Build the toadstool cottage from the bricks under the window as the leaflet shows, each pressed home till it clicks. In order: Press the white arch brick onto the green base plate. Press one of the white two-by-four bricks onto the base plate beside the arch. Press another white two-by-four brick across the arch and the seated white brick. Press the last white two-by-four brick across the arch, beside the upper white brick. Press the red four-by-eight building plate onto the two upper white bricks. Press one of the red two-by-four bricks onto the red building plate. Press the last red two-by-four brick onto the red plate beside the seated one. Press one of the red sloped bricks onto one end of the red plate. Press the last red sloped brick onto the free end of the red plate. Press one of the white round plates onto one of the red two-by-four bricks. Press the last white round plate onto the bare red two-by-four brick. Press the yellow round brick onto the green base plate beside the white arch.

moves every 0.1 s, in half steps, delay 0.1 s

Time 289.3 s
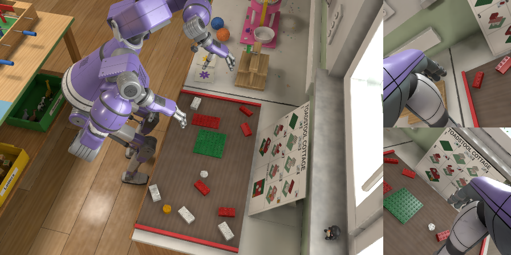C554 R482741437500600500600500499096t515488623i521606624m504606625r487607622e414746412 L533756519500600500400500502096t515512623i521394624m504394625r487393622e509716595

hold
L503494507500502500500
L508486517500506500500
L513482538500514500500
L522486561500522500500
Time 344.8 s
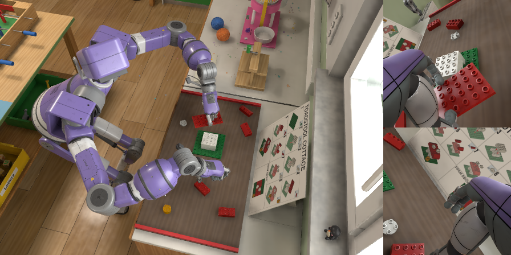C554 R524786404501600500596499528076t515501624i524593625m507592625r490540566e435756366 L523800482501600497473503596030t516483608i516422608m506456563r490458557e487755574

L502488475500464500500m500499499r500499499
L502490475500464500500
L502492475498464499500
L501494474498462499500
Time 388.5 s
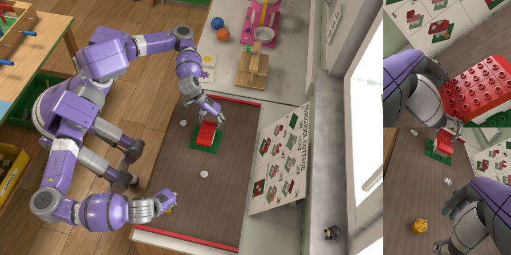C554 R481786373500600500562500578044t515517624i524576625m506576625r490540566e396747358 L526800477499600497403500525057t515492625i524420625m507420624r490457556e494753561

L500530500503500507500
L500530500503500509500
L499530502497500505500
L499528502491500499500
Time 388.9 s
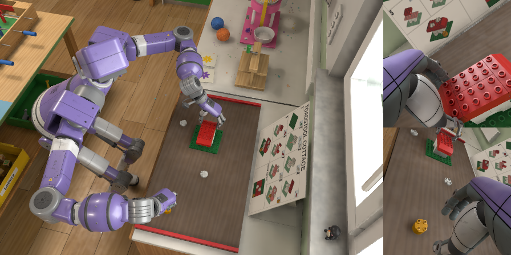C554 R481786373500600500562500578044t515517624i524576625m506576625r490540566e396747358 L526801477496600496403498525057t515493624i524421625m507420624r489457555e494753561

L496528502493500496500
L497528501497500493500
L497526501507500497500
L498524499515500503500e511492476
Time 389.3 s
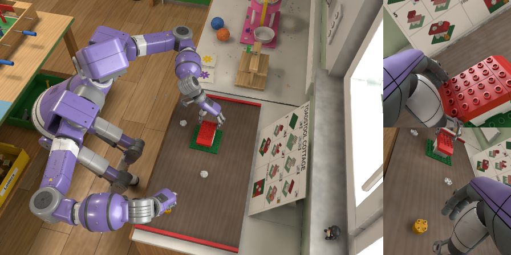C554 R481786373500600500562500578044t515517624i524576625m506576625r490540566e396747358 L526801477500600493403502525057t515493624i524421625m507420624r489457555e494754562

L498516499511500505500e508490484
L497510501502500504500e501500498
L499504502
L499500502
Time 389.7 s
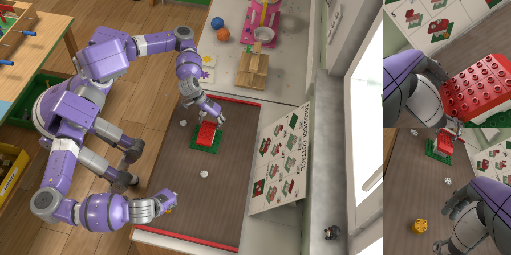C554 R481786373500600500562500578044t515517624i524576625m506576625r490540566e396747358 L526801477499600497403500525057t515493624i524421625m507420624r489457555e495752561

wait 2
Lt502467494i498515498m499515497
L500500500t500489500i499505500m500505500
Lt500501500i500499500m500499500
L499500502t500501500
L499498502t500501500i500498500m500498500
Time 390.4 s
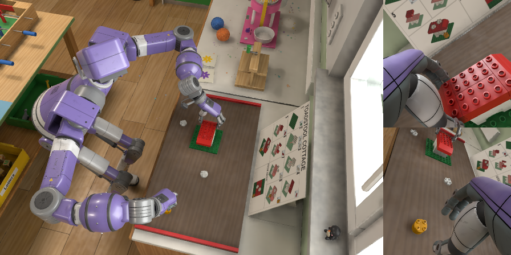C554 R481786373500600500562500578044t515517624i524576625m506576625r490540566e396747358 L526801477499600497403499525061t515495625i524419625m507419625r489457555e495752561

L500494500t500502500i500498500m500498500
L500488500t500504500i500495500m500495500r500501502
L500482500t500505499i500491500m500491500r500501505
L500474500t500502500m499493501
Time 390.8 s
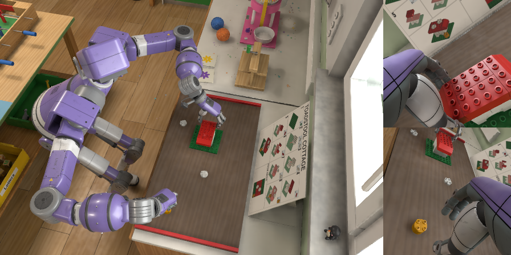C554 R481786373500600500562500578044t515517624i524576625m506576625r490540566e396747358 L526799478498600498403499525069t515498624i524415625m507414625r489457557e495751561

L500468500r501501505
L501470498t500499500r501501505
L499480497t500498500r500501504
L500488500r500501503
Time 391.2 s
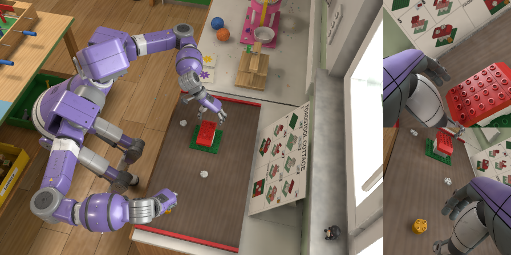C554 R481786373500600500562500578044t515517624i524576625m506576625r490540566e396747358 L526793477498600498403499525075t515499624i524409625m506409625r490459563e495749560

Lr500501502
hold
hold
Li499499500m500501500
Lt500503501i497496501m499513497
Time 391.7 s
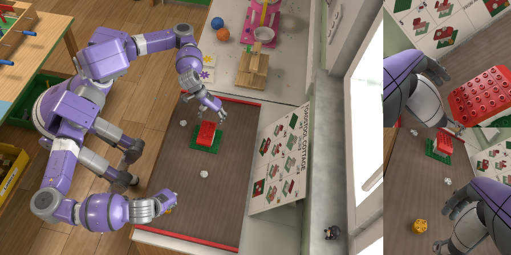C554 R481786373500600500562500578044t515517624i524576625m506576625r490540566e396747358 L526792477498600498403499525074t515498624i524408625m506409626r490460566e495749561

Lt500508500i495491500m499535482
Lt500512499i493489499m500541463
Lt500510498i494491498m501530455
hold
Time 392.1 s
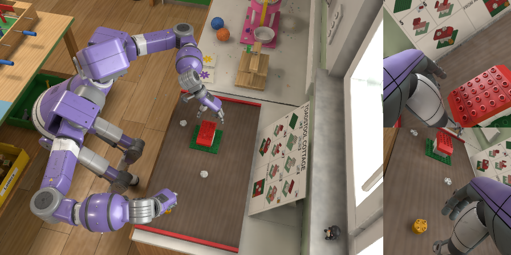C554 R481786373500600500562500578044t515517624i524576625m506576625r490540566e396747358 L526792477498600498403499525070t515510624i516395624m506454588r490460566e495749561

Lt500503499
Lm500500497
hold
L494498501500506500500t500489502i500505502
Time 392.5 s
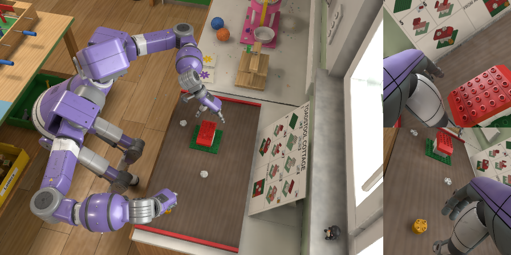C554 R481786373500600500562500578044t515517624i524576625m506576625r490540566e396747358 L526792477498600498403499525072t515513623i515394624m506456575r490460566e495749561

L484494506500516500500t500484502i500511502
L473494511500528500500t500485498i500511501
L466500511501534498500t500489493i500512497e481494538
L462506513499538497500t500490486i500511491
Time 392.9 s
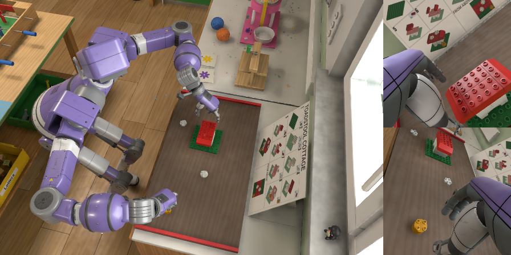C554 R481786373500600500562500578044t515517624i524576625m506576625r490540566e396747358 L521791479498600498409499542046t515494622i515409625m506456575r490460566e492748566

L464508514499538497500t501490485i501512483
L464512514500538500500t501490489i501510486
L462514513500540500500t501488495i501510492
L464516514498540499500t501492498i501510498
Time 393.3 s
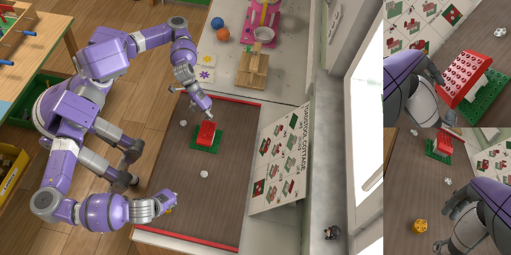C554 R481786373500600500562500578044t515517624i524576625m506576625r490540566e396747358 L513794482499600499425501566025t516480607i516424608m506456575r490460566e487749575

L464516514498536499500t501497500i501505500
L464520514498536499500i500505500
L464524514498538499500i500504500
L464526514500540500500t500499500
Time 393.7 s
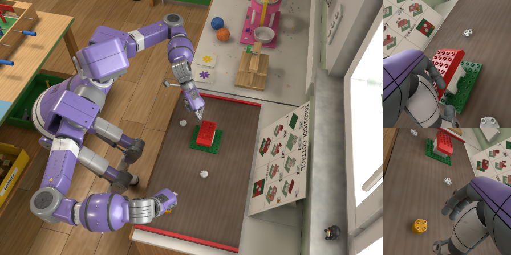C554 R481786373500600500562500578044t515517624i524576625m506576625r490540566e396747358 L505798485500600497447502585018t517477607i517432608m506456575r490460566e481751582

L464530514501538498500t500496500
L465536513498536499500t500498499i501502499m500500499e482504517
L468544512498534499500t500495498i501506498m500500497r500500498e483504518
L476544510498526499500t500500499i500501500m500501500r500500501
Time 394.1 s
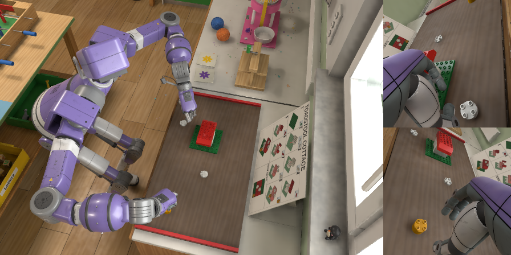C554 R481786373500600500562500578044t515517624i524576625m506576625r490540566e396747358 L497805488501600497472503596012t517473606i518436607m506456573r490460565e477752586

L487540505500514500500t500496499i500502499m500500499r500500499
L494526501500506500500t500500501i499497501m500500501r500500501
L497512501
hold
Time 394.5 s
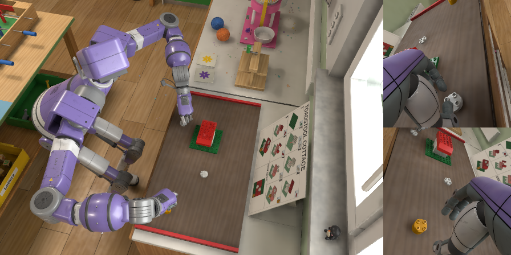C554 R481786373500600500562500578044t515517624i524576625m506576625r490540566e396747358 L495811489501600496478504598011t517472606i517435607m506457573r490460566e476754586

Lm500500501
hold
L503506499
L504516498502500501500
L504522498
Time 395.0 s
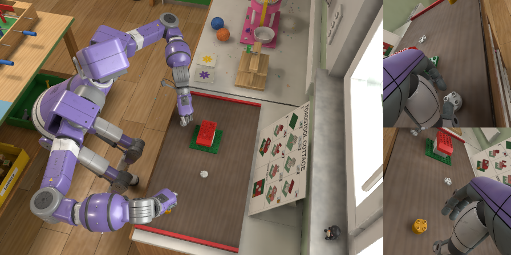C554 R481786373500600500562500578044t515517624i524576625m506576625r490540566e396747358 L496813489501600497478503598012t517472606i517434608m506457574r490460566e476755586

L501522498
L500516500
L500510500
L500506500
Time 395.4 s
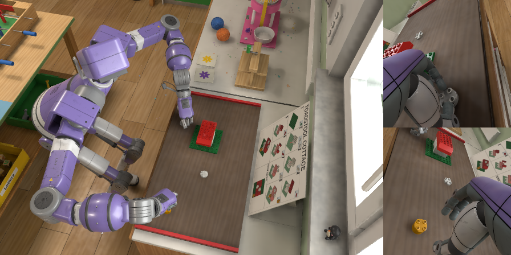C554 R481786373500600500562500578044t515517624i524576625m506576625r490540566e396747358 L496816488500600497478503598012t517472606i517434608m506457574r490460566e477756585

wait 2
Lt500498500i500502500
Lt500495500i500505500
hold
Lt500498500i500504500
Lt500500499i500502499
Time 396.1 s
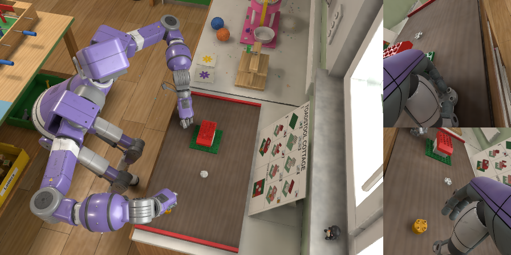C554 R481786373500600500562500578044t515517624i524576625m506576625r490540566e396747358 L496816488501600497478503598008t517470606i518437608m506457574r490460566e477756585

Lt501497498i501504498m500500497r500500498
Lt501493497i501507496r500500497
Li501507497m500500497r500500497
L500498500t501492497i502508497m500500497r500500497
L501484498m500500497r500500497
L505466496500504500500t501494497i501507497m500500497r500500497
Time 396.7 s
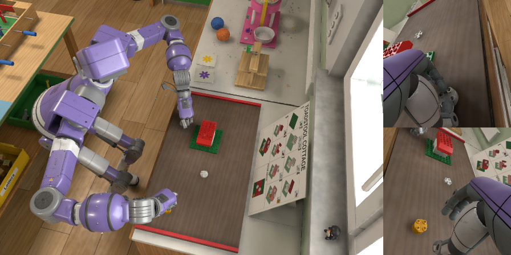C554 R481786373500600500562500578044t515517624i524576625m506576625r490540566e396747358 L496816488500600497478503598007t517469606i518438608m506457570r490460562e477756585

L515446488500510500500t500496498i500504498m500500497r500500497
L529432479500516500500t500497499m500500497r500499497
L543430469500524500500
L557434459500532500500m500499498r500498499
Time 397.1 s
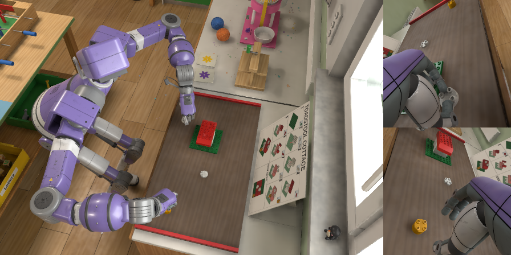C554 R481786373500600500562500578044t515517624i524576625m506576625r490540566e396747358 L501804485500600497487503599007t517469607i518438608m506457566r490459558e482751581

L562448455500536500500m500499499e551482435
L563462453500538500500t501496498i501505498m500499499e549488432
L555480458498534499500t501495497r500499499
L546496464498528499500t501494497i501506497m500500499
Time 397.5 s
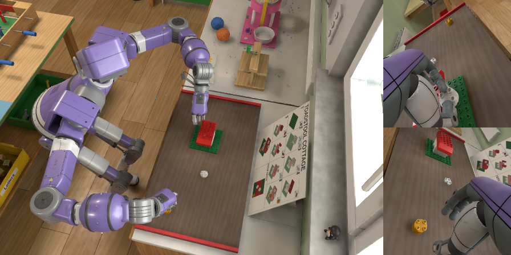C554 R481786373500600500562500578044t515517624i524576625m506576625r490540566e396747358 L514794476499600497514503599008t517469607i518438608m506455564r490457557e492749566

L534510475498520499500i501507497m500500499
L518520488500512500500t501493496i502508496r500500499
L508514496
L501506498t500495498i501506498m500499499
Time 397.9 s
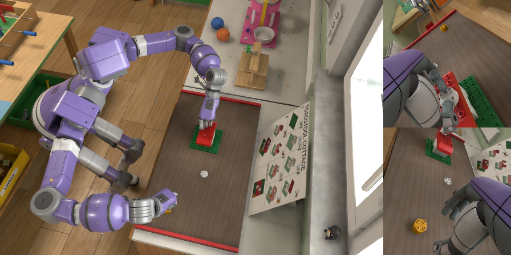C554 R481786373500600500562500578044t515517624i524576625m506576625r490540566e396747358 L520796471499600497527504596008t518469606i518438608m506455563r490457556e495752560

Lt500497498i500504498
Lm500500501r500500501
hold
L502502501m500501502r500501502
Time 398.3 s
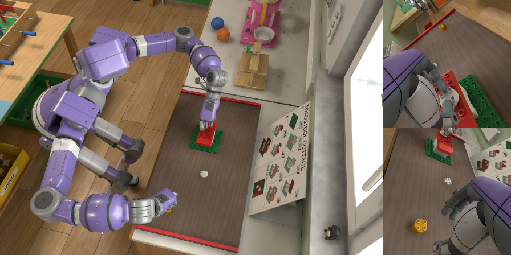C554 R481786373500600500562500578044t515517624i524576625m506576625r490540566e396747358 L520796471499600497527504596008t518469606i518437608m506455563r490457556e495752560

L503504499500502500500
L501506498
L498506499
L499506502
